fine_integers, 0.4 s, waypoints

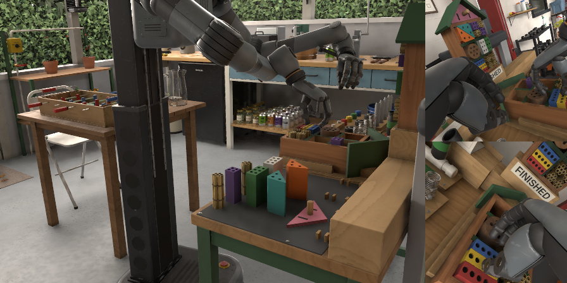R 508 31 117, 1 0 -100, 98 -21 1, 32, tips 17 23 124, 26 71 125, 6 71 125, -13 40 67. L 570 204 210, -7 -53 -85, -52 74 -42, 10, tips 17 -34 123, 25 -60 124, 6 -60 125, -14 -60 121. Base. Camera 702 -1224 441, -38 88 -29, 92 39 -3
50762,3142,11745,24405,19665,33,3191,1658,2264,12395,2572,7108,12478,560,7102,12510,-1312,4038,6654,57022,20374,21025,7443,-27264,7523,980,1654,-3352,12344,2468,-6001,12442,560,-5964,12456,-1376,-6031,12127,0,0,0

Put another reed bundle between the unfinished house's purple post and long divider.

49141,-1364,13931,24403,19664,37,3199,1669,2254,12397,2611,7064,12478,560,7069,12504,-1316,4037,6666,57017,20369,21027,7443,-27263,7521,955,1636,-3359,12380,2445,-5957,12528,560,-6044,12504,-1420,-6019,12129,0,-1,1
